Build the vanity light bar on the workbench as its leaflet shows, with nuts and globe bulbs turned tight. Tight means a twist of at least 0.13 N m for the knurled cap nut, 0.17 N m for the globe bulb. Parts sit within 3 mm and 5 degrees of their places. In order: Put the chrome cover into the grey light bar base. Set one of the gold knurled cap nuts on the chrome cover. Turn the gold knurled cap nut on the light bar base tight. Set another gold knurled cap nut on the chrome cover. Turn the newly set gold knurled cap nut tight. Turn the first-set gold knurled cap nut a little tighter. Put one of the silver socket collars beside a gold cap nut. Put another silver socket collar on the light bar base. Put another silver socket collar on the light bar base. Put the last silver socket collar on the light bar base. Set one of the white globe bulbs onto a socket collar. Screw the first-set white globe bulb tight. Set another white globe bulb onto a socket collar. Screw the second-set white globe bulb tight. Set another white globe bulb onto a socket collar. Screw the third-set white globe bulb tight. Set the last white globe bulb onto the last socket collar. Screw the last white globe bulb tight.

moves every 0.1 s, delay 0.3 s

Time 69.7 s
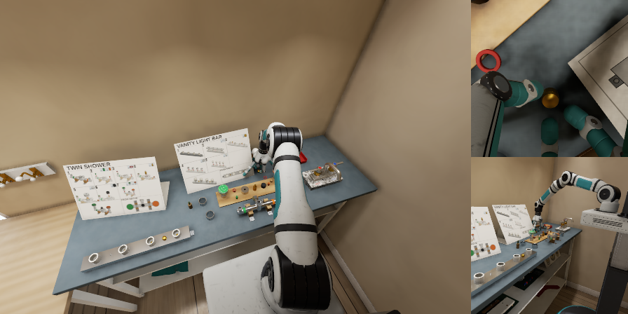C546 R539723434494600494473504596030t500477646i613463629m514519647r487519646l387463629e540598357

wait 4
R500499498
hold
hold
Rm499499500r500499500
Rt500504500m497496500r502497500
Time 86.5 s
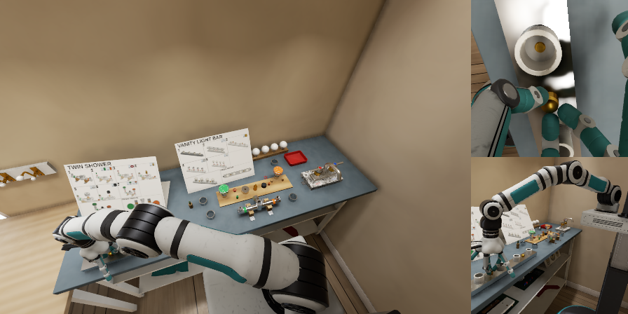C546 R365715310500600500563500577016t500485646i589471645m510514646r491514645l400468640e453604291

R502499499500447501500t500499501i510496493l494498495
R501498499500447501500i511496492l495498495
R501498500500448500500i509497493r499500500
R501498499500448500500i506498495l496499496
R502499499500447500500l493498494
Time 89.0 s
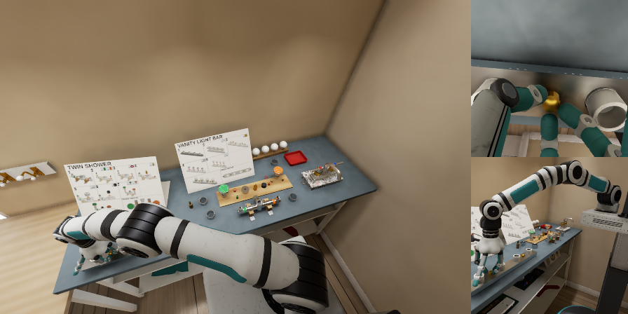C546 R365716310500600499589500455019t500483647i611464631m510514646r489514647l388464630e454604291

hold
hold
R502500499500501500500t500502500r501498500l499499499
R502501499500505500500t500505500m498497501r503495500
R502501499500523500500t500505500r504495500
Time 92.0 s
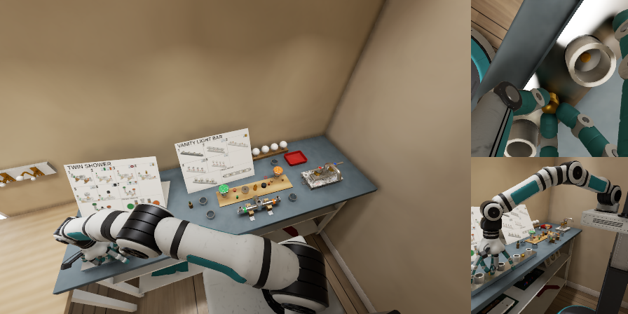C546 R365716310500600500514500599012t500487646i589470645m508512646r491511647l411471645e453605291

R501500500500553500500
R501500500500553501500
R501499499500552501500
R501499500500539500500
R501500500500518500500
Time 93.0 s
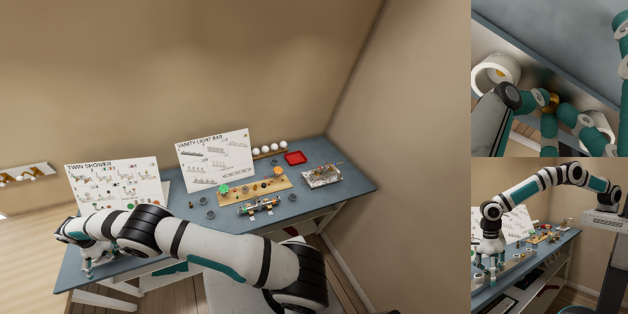C546 R365716310500600499600500498012t500487646i589470645m509512646r491512647l411471645e453605291

R501497500500458500500t500500499m501501500r500501500
R502498499500449500500t500499500
R502499499500447500500t500498500m501501500r500501499
R502499499500447500500m501500500
R502499499500447500500
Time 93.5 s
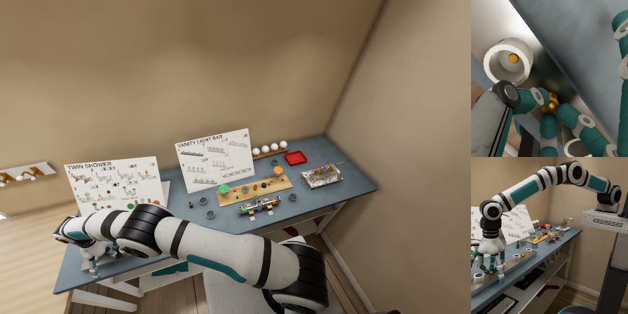C546 R365716310500600500591500541015t500486646i589470645m509513646r490513647l411471645e453604291

R502498499500448500500
R501498500500448500500i508498496l492498496
R501499500500447500500t500499500i513496492l487496492
R502499499500447500500t500499501i513496492m500501500l485495491
R502499499500448500500t500499501i513496491l487496491
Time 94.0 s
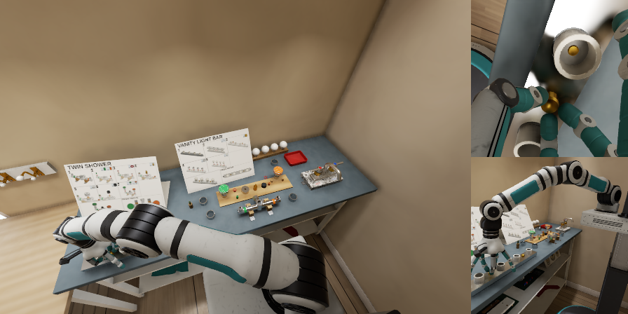C546 R365716310500600500515500599017t500484646i589470645m510513646r490514646l411471645e453604291

R501498499500448500500i511497492l490497492
R501499499500447500500t500499500i508497493
R502499499500447500500i505498495l494498495
R502499500500448500500i503499497
R501498499500448500500
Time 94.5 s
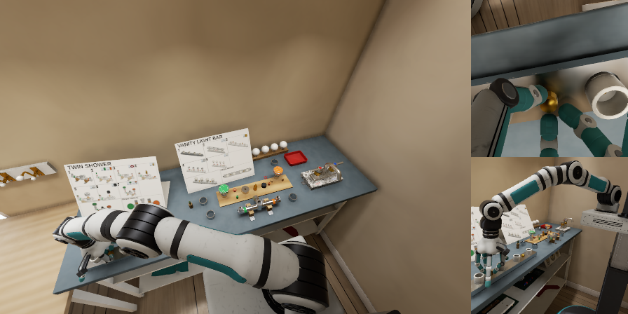C546 R365716310500600500425500566018t500483647i609465633m510514646r490514646l393465635e453604291

R501499499500447500500m502501501
R502499499500447500500l497499497
R502499500500448500500
R502498499500448500500
R502498499500447500500
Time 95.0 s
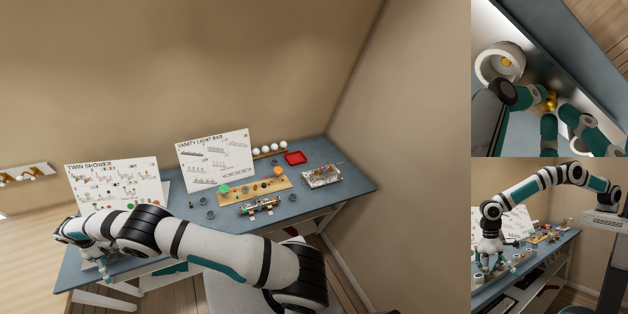C546 R365716310500600500404500473019t500482646i612463629m510514646r490514646l389464631e453604291

R501498499500447500500
R501499499500448500500r500502501
R502499499500448501500
R502499499500447501500
R502498500501447500500
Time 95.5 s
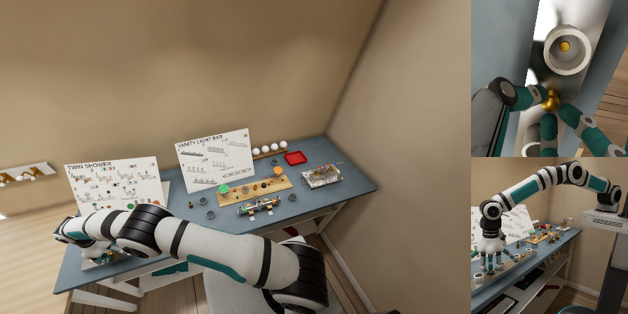C546 R365716310500600500470500405019t500482646i612463629m510514646r490513646l389464631e453604291

R501499500501448500500
R501499499500448500500
R502499499500448500500
R502498499500461500500
R502498499500482501500
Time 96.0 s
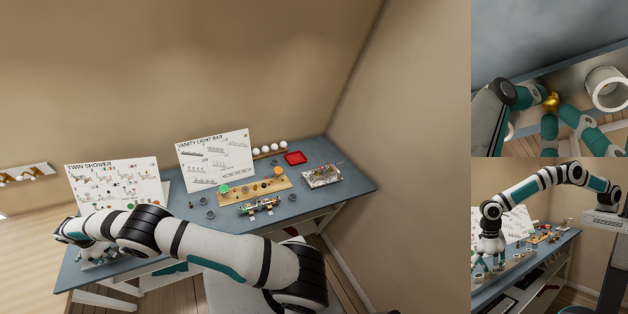C546 R365716310500600500564500423019t500482646i612463629m510514646r490514647l389464631e453604291

hold
hold
R501500500500502500500t500502500m499499500r501498500
R501500500500506500500t500505500m498496500r503496500
R502500500500523500500r503495500
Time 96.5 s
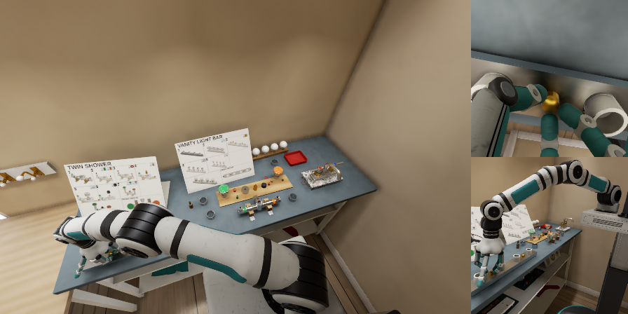C546 R365716310500600500591500459019t500482646i612463629m510514646r490514647l389464631e454604291

R502499499500542500500t500501500m500499500r501499499l498500498
R502499499500551500500t500503498i499501501m497498498r503496497l499500499
R501500499500552500500t500507495i495502504m494496496r504493495l502501502
R501499500500553500500t500510494i494502505m493494495r505492495l505501504
R502499499500553500500i494502505m494494495r504492495l507502506
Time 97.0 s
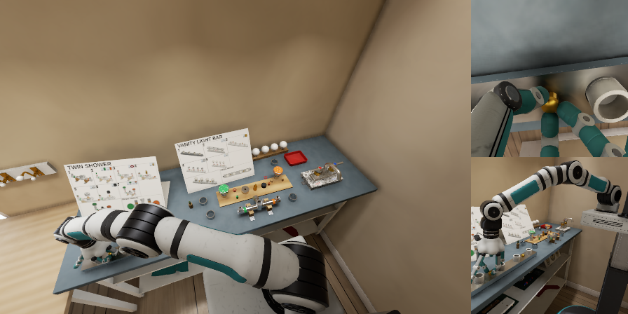C546 R365716310500600500565500424015t500485647i612463629m510512647r491513647l389464631e453604291

R502499499500552500500t500509495i494502505m494493495r504491495l507502505
R501499499500552500500i494502505l506502505
R501499499500553500500i494502504l505502503
R501499499500553501500i494502504m494494496l505502503
R501499499500553501500i493502504
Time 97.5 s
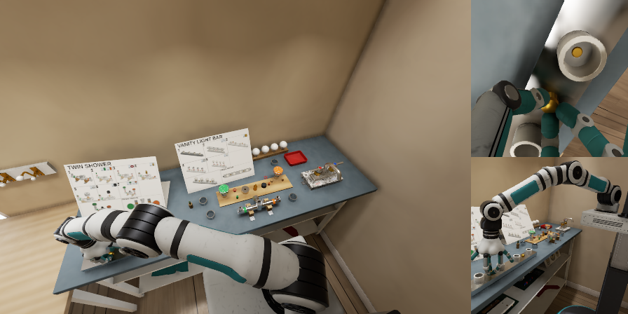C546 R365716310500600500472500404012t500487646i605466636m509511646r492512646l397467638e453604291

R501498499500552500500i493502504l505502503
R501499499500552500500i493502504r503492496l506502503
R501499499500553500500i494502503
R501499500500553500500i495501503l504501502
R501499500500553501500m495495496l504501502
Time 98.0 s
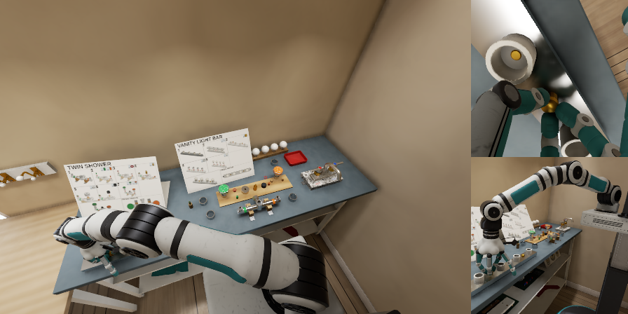C546 R365716310500600500404500472011t500486646i595469642m509511646r492511646l404469642e453604291

R502499500500553501500
R502499499500552500500
R501499499500552500500
R501499499500553501500
R502499499500553501500
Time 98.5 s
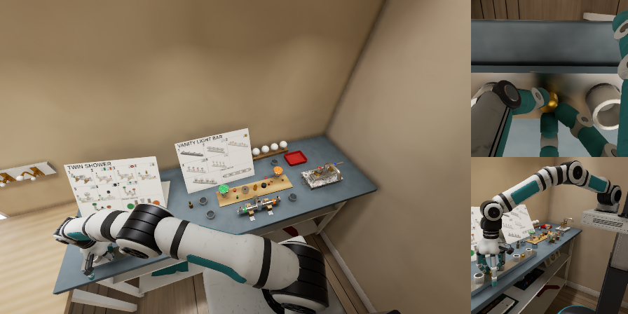C546 R365716310500600500425500566011t500486646i589471645m508511645r492511646l411471645e453604291

R502499500500552500500
R501499499500552500500
R501499499500553500500
R502499499500553501500m497495497r505491495
R502499499500553501500
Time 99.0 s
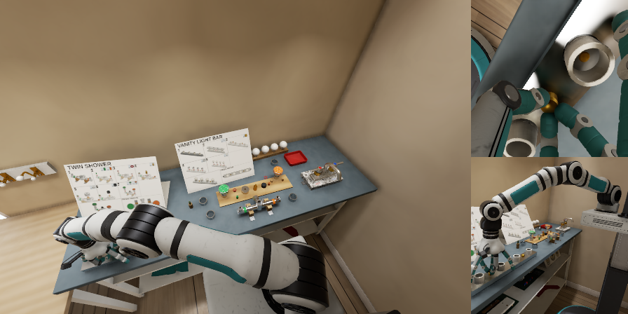C546 R365716310501600500514500599011t500486646i589471645m508511645r491511646l411471645e453605291

R501499499500553500500
R501499499500552500500
R501499499500552500500
R501499499500539500500
R501499499500518501500
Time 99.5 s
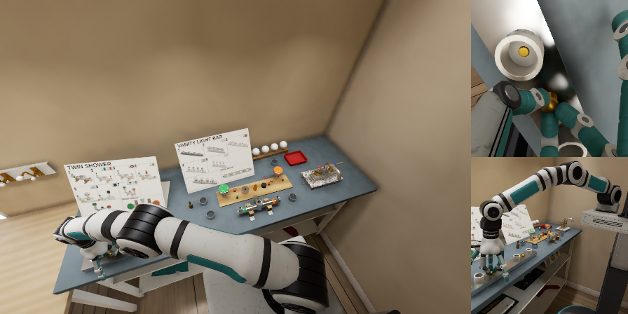C546 R365716310500600500591500542011t500487645i589471645m508511646r492512647l411471645e453605291

hold
hold
R501498500500499500500t500506497m496496497r503493496
R501497500500495500500t500502499m499499499r501498499
R501497499500477500500t500499500m501500500r500501500
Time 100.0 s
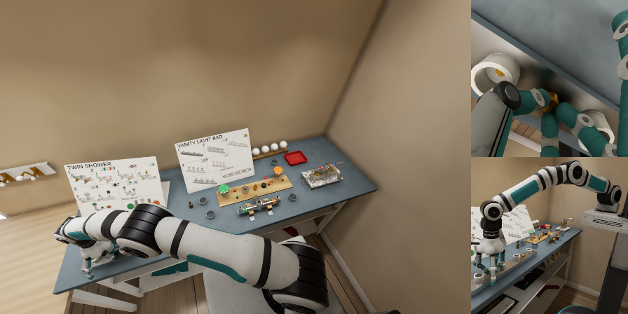C546 R365716310500600500600500498011t500487645i589471645m509511646r492512647l411471645e453604291

R502498499500458500500t500497501m501501501r500501500
R502499499500450500500r499501500
R502499500501448500500m501502500r499501500
R501499500501448500500t500499500m501501500
R501499499500449500500
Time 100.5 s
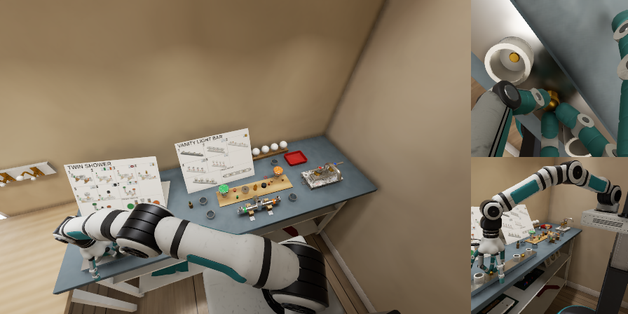C546 R365716310500600500592500540013t500487645i589471645m509512646r491512647l411471645e453604291

R502499499500449500500
R502498500500448500500
R502498500500448500500i502500499l498499499
R502499499500449500500t500499500i509497495r499501500l491497495
R501499499500449500500t500498501i513496492l487496492
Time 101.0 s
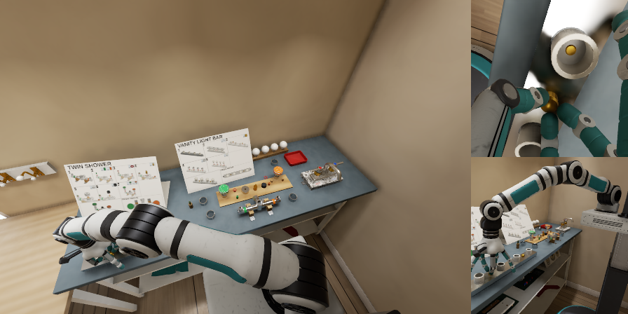C546 R365716310500600501518499598015t500485645i589471645m509513646r490513647l411471645e453604291

R501498499500448500500i511496493
R502498499500448500500i511497492m501501501l489497493
R502499500500449500500i510497493l490497493
R501499500500449500500t500499501i509498493l492497493
R501498499500448500500t500499500i506498495l494498495
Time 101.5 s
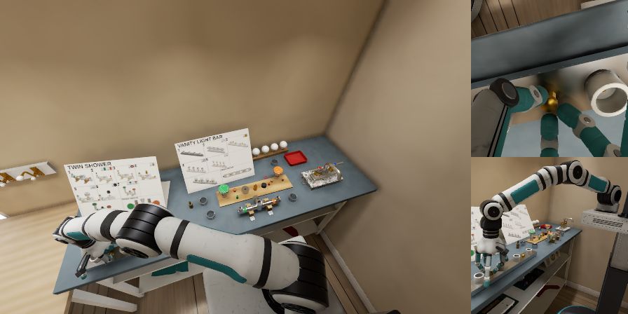C546 R365716310500600500428500570017t500484646i601467638m509513646r490514647l399467638e453604291

R502499498500448500500m501501500
R502499499500449500500l498499498
R502498500500449500500i504499497
R502498500501448500500l500500499
R501499499501448500500i502499498
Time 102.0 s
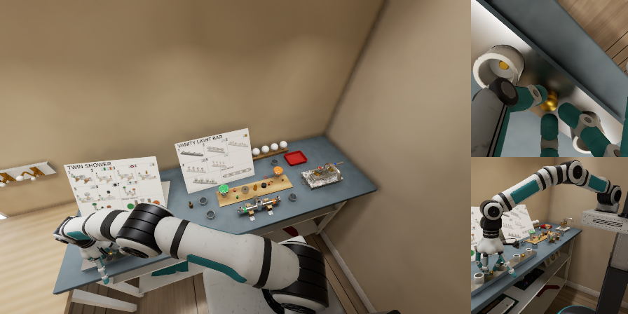C546 R365716310500600500402500480019t500483646i610464632m510514646r490514647l387464629e454604291

R501499499500449500500l498499498
R502499499500449500500l498499498
R502499499500448500500
R501498499500448500500l496499496
R501498499500449500500
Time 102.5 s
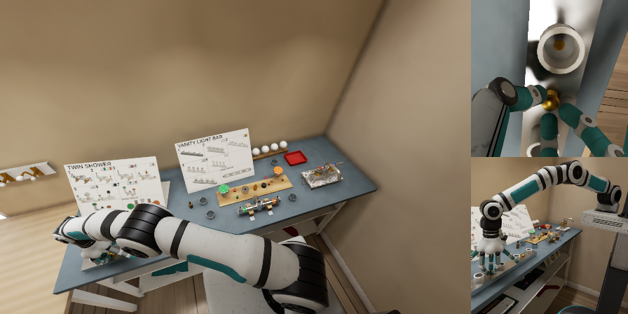C546 R365716310500600500461500408018t500483646i613463629m510514646r490513647l391465633e453604291

R502499499500449501500
R502499499500448501500l498499498
R502498500500448500500
R501498500500452500500
R501499500500471500500l496499496
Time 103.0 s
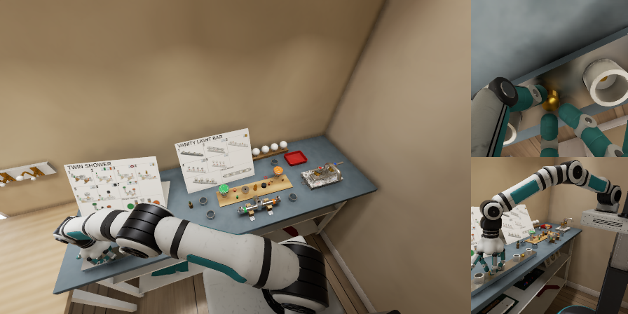C546 R365716310500600500555500417019t500483646i613463629m510514646r490514647l391465633e454604291

R502499499500490500500
hold
hold
R502500500t500501500m499499500r501499500
R502501500500505500500t500504500m497496500r503496500
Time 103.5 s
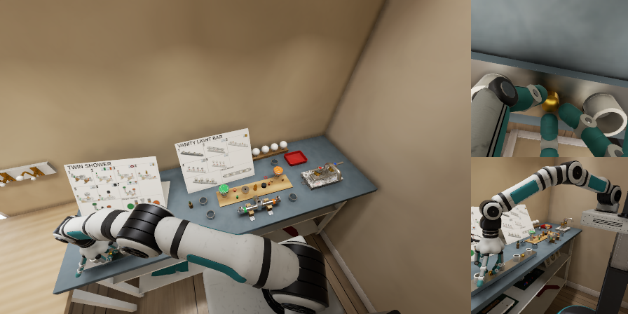C546 R365716310500600500591500459019t500483646i613463629m510514646r490514647l391465633e453604291

R502501499500524500500
R501500499501542500500t500504500m497496500r503496500
R501499499501551500500t500502498i499501501m498498498r502497498
R501500499500553500500t500506496i497501503m495495496r503494496l499500499
R501500500500553501500t500509494i494502506m493493494r505492494l503501502
R501499500500552500500r504492495l505501504
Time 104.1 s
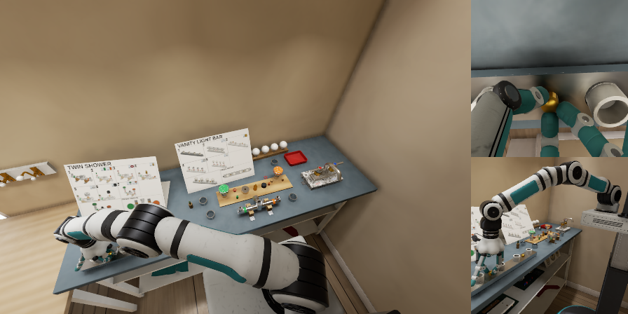C546 R365716310500600500572500431014t500485647i613463629m509512647r492512648l391465633e453605291

R502499500500552500500i494502505l505501504
R502499500500553500500i494502505l503501502
R502499499500553500500i494502505
R502499499500553500500i494502504l501501501
R501499499500552500500i497501502l503501502
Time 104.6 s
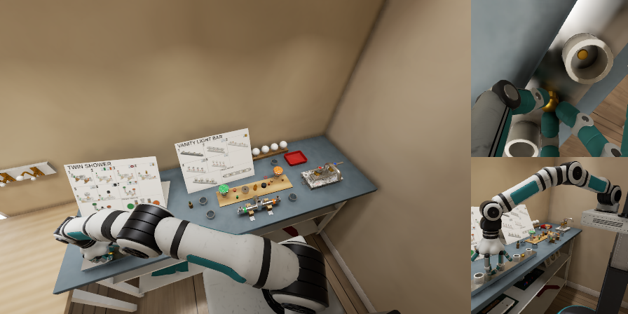C546 R365716310500600500481500402011t500486645i607465635m509511646r493511646l398467638e453605291

R501499499500552500500
R502499499500553500500i496501502m494494495l501500501
R502499499500553500500l501500501
R502499499500552500500t500503499i497501502m497498498r501497498l500500499
R502499499500552500500i499500500l496499497
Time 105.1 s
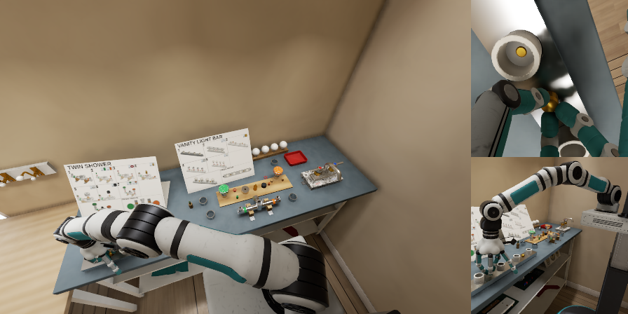C546 R365716310500600500407500462011t500486645i600467640m509511646r492511646l402468641e453605291

R501499499500553500500i502500499l494498495
R501499500500553500500i504499497l492497494
R502499500500553500500
R502499499500553500500i503499498l493498495
R501499499500552501500
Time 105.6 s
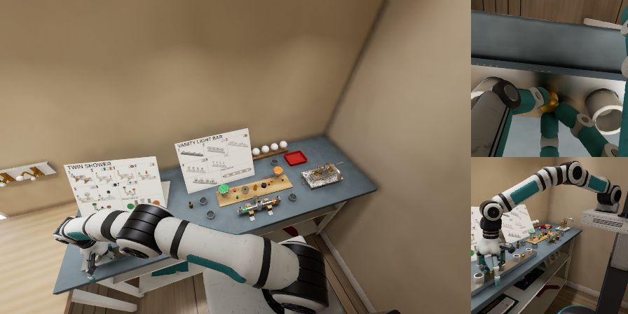C546 R365716310500600500418500557012t500486646i596469642m508511646r491512646l402468641e453605291

R501499499500552501500
R502499499500553500500
R502499499500553500500i501500499m498498499
R501499499500552500500
R501499499500552500500
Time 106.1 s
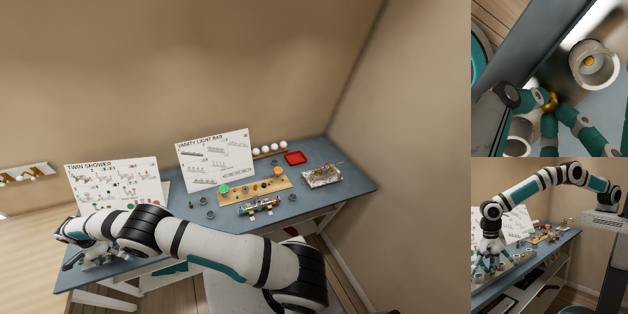C546 R365716310500600500504500600012t500486646i600467639m508511646r491512646l395466636e453605291

R502499499500553500500r501495498
R502499499500553500500
R501499499500552500500
R501499499500539500500
R501499499500518500500
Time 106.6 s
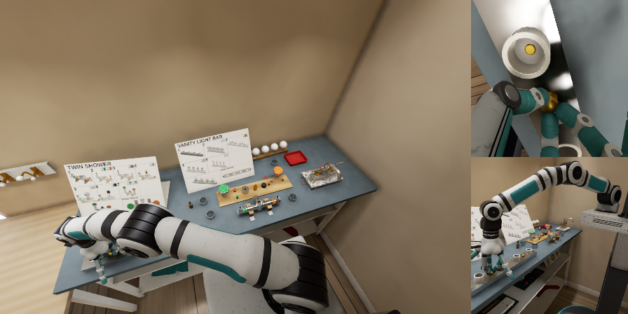C546 R365716310500600500586500551012t500486646i601467638m508511646r492512646l394466635e453605291

hold
Rm497497498
hold
Rt500501499m498499499r501498499
R501497499500498500500t500499500m500501500r500501500
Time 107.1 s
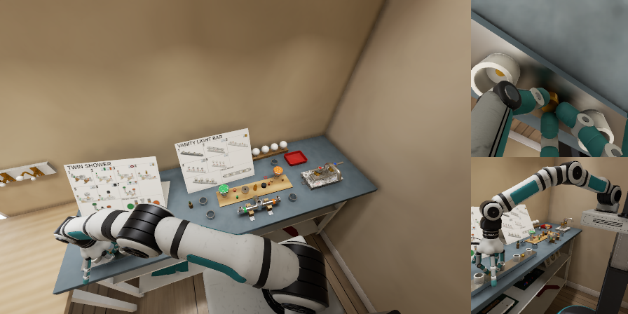C546 R365716310500600499600500498012t500487646i601467638m509511646r492512646l394466635e453605291

R502497499500485500500
R502497499500465501500t500499500m501501500r499501500
R502498500500453501500t500499500
R501498500500450500500t500499500m501501500r499501500
R501498500501449500500t500499500i504499497r499501500l498499498
R502499499500449500500t500498501i507497495l496499496
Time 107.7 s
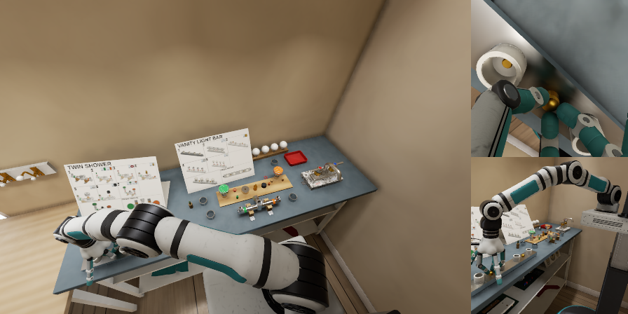C546 R365716310500600499597500524014t500486646i601467638m509513646r491513646l394466635e454604291

R502499499500449500500i508497494
R502499500500449501500i507498494l493498494
R502498499500449501500i505499496l494498494
R501498499500449500500i503499497l493498494
R501498499500449500500l496499496
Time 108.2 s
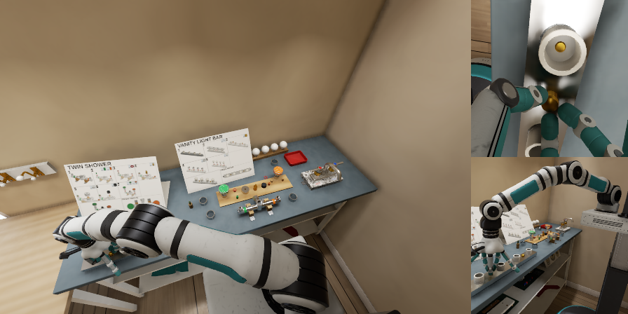C546 R365716310500600500536500593018t500483646i608465634m510514646r490514647l394466635e453604291

R502499500500449500500
R502499500500449500500i503499497l497499497
R501499499500449500500i504499496
R501499499500449500500
R502499499500449500500
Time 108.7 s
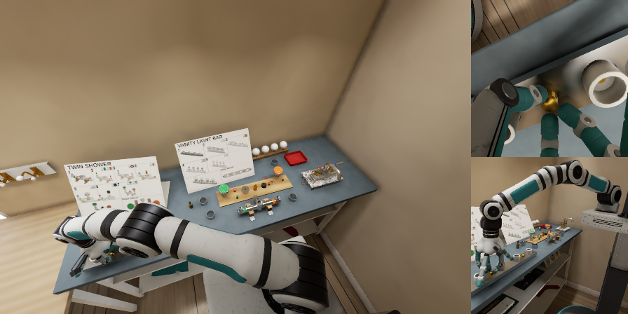C546 R365716310500600500444500583018t500483647i609465633m510514646r490514647l389465631e454604291

R502499499500449500500l498499498
R502499499500449500500m501501501
R502499499500449500500
R502498500500449501500l500500499
R501498500500449501500
